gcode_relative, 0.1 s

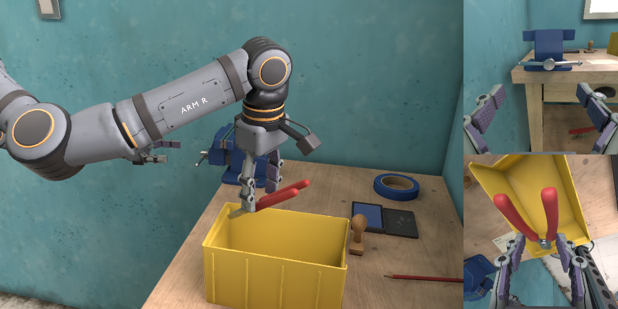R 486 -551 193, 7 10 -99, -95 -29 -10, 50. L 562 41 36, 73 -68 3, -68 -74 0, 106. Camera 129 -1083 541, 45 80 -40, 87 -49 0

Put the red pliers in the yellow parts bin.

T1 G91 G1 X0.3 Y0.2 Z-7.8 A0.1 B0.8 C0.0 S39.9
